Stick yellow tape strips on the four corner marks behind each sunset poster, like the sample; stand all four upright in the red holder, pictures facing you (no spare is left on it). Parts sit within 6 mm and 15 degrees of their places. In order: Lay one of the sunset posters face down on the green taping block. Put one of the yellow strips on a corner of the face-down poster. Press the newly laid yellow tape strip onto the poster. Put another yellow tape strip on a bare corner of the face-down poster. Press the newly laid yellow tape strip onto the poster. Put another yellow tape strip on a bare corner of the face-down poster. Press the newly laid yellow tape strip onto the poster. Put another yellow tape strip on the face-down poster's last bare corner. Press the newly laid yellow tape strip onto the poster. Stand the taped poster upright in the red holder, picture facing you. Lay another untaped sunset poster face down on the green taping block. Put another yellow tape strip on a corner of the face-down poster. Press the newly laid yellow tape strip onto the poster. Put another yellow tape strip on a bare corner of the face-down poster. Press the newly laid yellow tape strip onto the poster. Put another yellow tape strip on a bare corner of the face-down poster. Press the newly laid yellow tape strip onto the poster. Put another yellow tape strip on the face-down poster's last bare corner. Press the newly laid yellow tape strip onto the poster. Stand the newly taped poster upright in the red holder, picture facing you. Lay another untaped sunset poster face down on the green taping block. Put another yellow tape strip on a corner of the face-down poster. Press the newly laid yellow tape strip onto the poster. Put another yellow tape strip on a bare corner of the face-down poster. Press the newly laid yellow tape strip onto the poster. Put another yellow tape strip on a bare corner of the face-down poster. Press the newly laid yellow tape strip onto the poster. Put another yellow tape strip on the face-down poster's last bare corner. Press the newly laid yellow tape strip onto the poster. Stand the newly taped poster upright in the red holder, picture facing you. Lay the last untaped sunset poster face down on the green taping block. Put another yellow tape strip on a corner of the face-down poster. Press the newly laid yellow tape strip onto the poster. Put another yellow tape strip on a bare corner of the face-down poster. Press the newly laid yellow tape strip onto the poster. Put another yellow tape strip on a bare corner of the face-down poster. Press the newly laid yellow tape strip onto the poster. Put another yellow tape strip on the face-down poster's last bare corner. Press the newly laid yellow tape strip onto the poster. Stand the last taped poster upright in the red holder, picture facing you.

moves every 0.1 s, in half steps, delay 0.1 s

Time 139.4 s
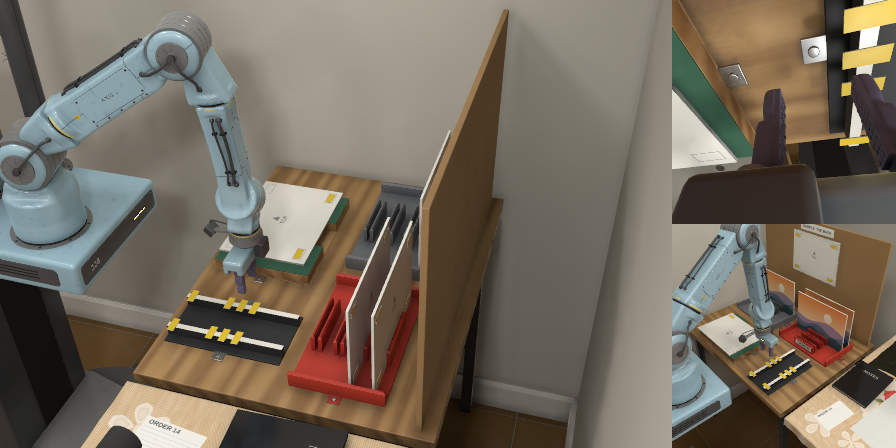C536 R437778582500600500469500405044e421647583

R475500475
hold
hold
hold
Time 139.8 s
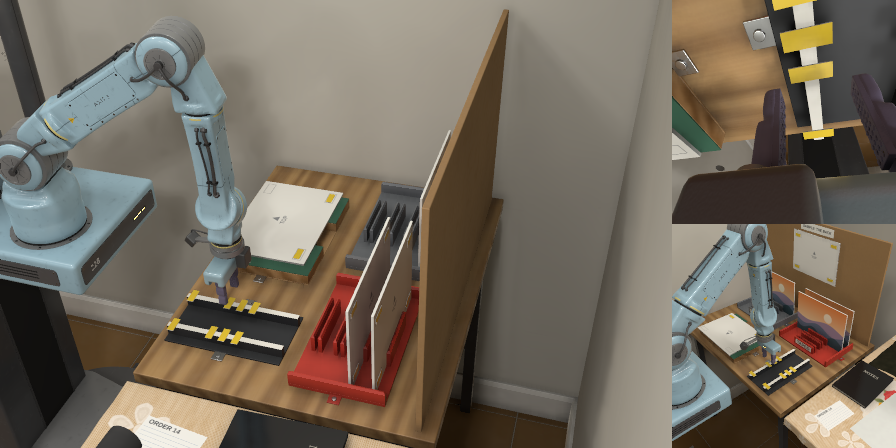C536 R432778577500600500470500405044e420646580

R497518499
R494532499
R496534498
R497526499
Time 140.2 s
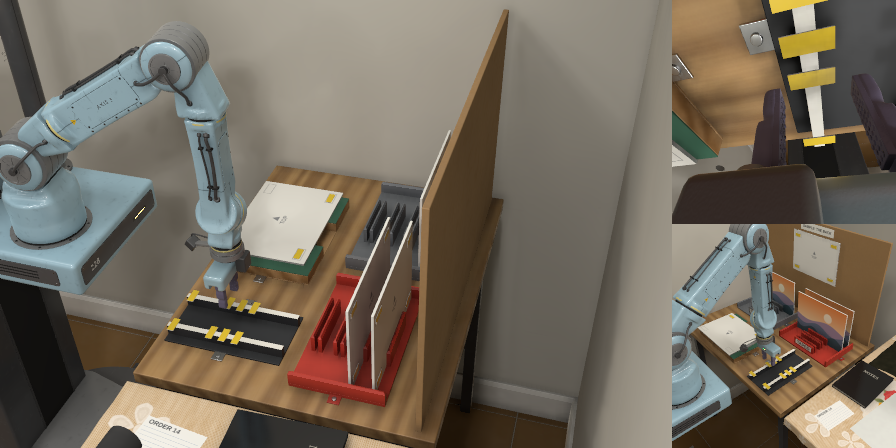C536 R431782577500600500470500405044e423651579

R499514498
hold
R499500498
R499500498500500500487
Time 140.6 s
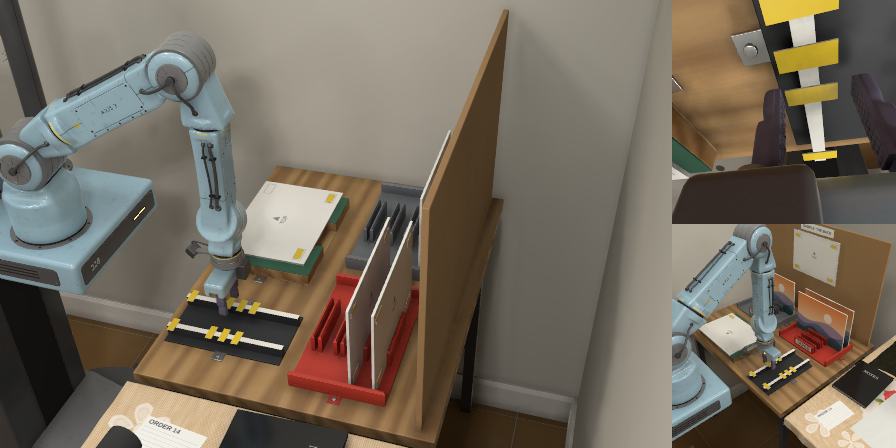C536 R431785577500600500470500405044e424653578

hold
hold
hold
R501500502500500500496
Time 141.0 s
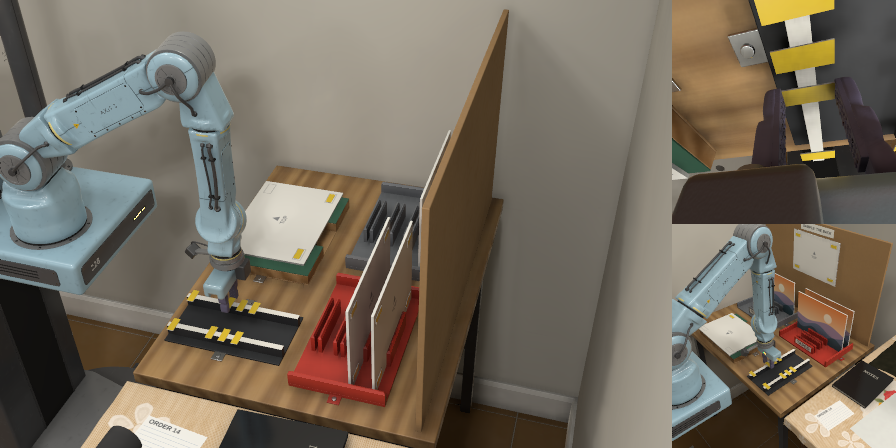C536 R431785576500600500470500405034e424653578

hold
R500496500
R498480501
R499462510
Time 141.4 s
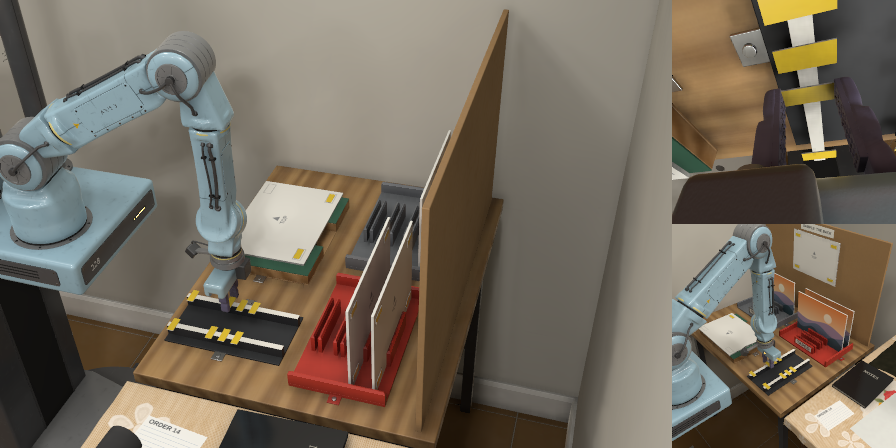C536 R431784577500600500469500405033e423651579

R498462542
R496472573
R494486593
R494496600
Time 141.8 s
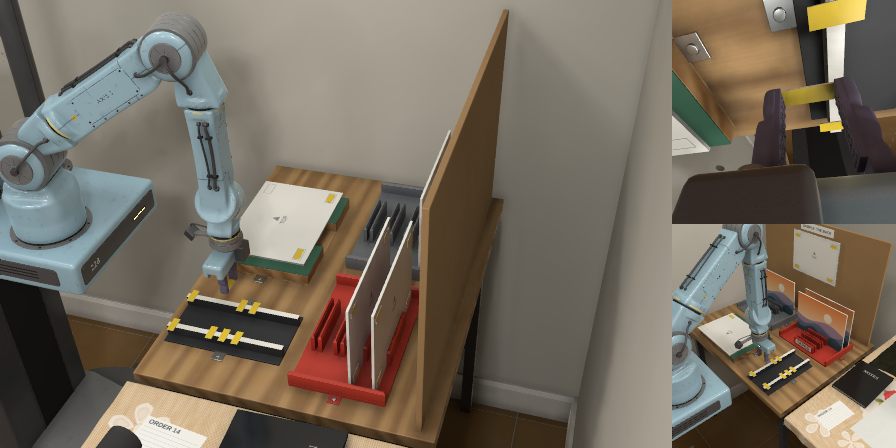C536 R430777588500600500469500405033e420645592

R494500603
R493500601
R493500599
R494500596
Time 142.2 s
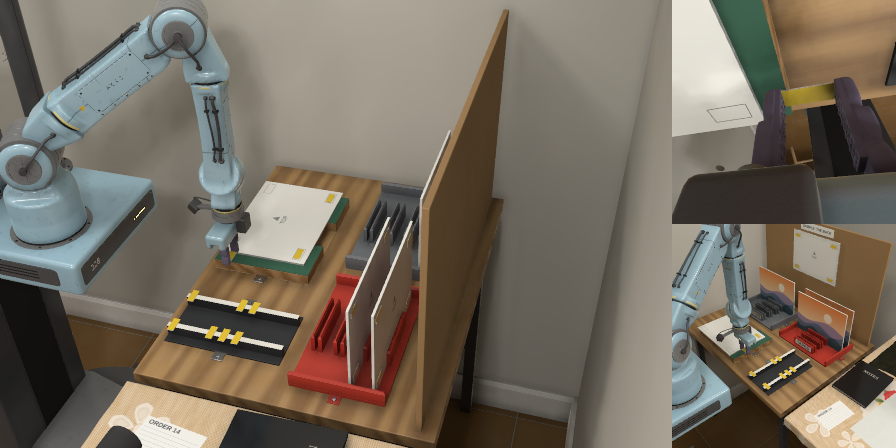C536 R429777612500600500469500405033e419645611

R495500579
R496500554
R498500527
hold
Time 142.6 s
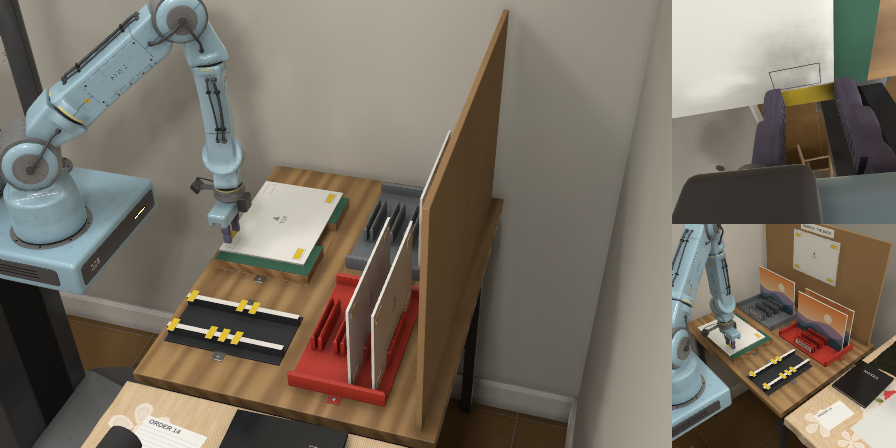C536 R428777625500600499469499405033e416645623

hold
hold
R500512500
R500524500
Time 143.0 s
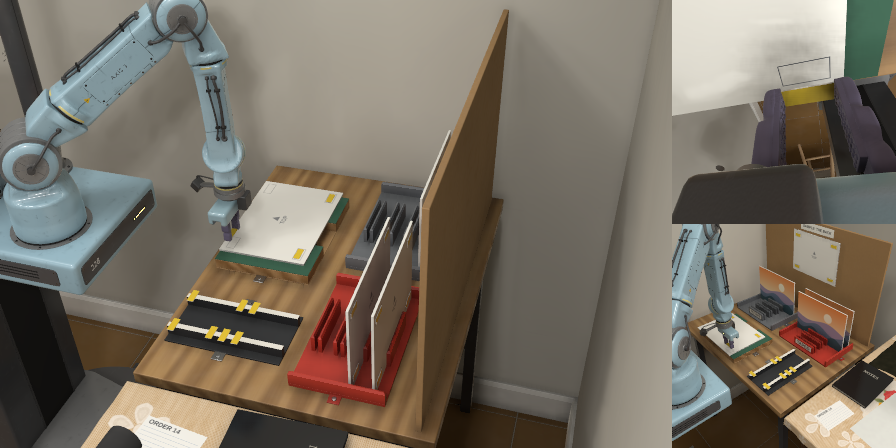C536 R428777625500600500470500405033e417646623

R500526500
R500522500
R500514500
R500506500500500500510
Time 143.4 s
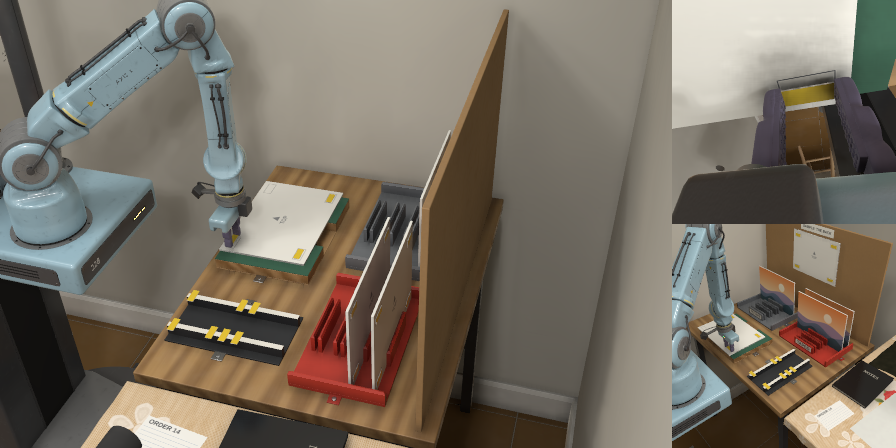C536 R428782625500600500470500405033e420650623

R500500500500500500505
hold
R501500502
R501500502500500500506
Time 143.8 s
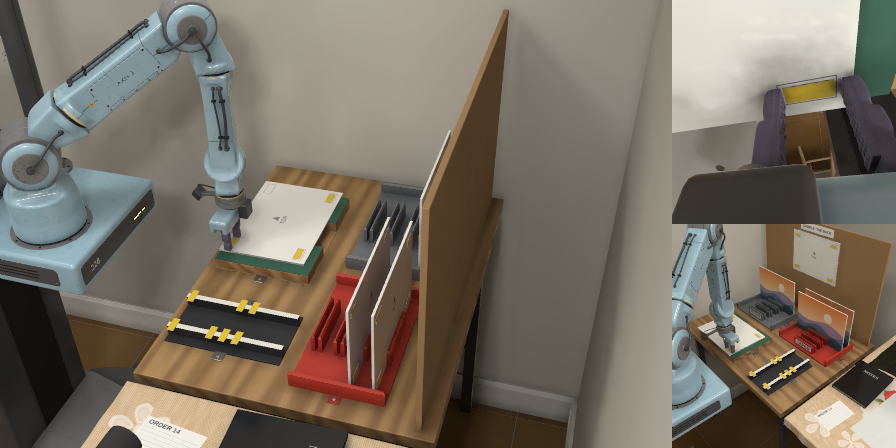C536 R428782625500600500469500405038e420650623

R500494500
R499490498
R495492480
R488498462
